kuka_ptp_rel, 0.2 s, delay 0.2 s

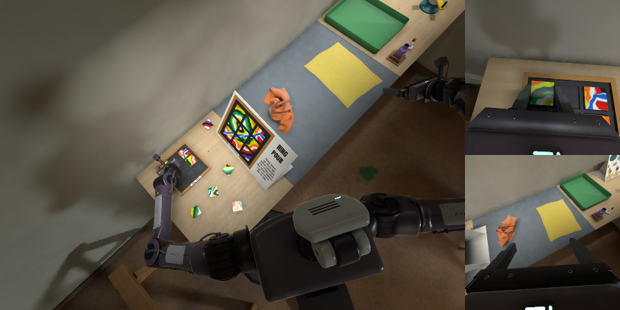R joints 46 112 -39 102 -51 19 -86, 485 -546 442, 68 6 -73, 11 -99 2, 110. L joints 10 52 -26 82 -27 -47 -92, 544 464 40, 46 33 -83, 51 -86 -6, 47. Torso joints 880. Base. Camera 107 155 1251, 32 -3 -95, -24 -97 -5

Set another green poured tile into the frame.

L: PTP_REL {A1 0.35, A2 -0.34, A3 -0.61, A4 -0.78, A5 0.71, A6 0.32, A7 -0.47}
L: GRIP(42.1)
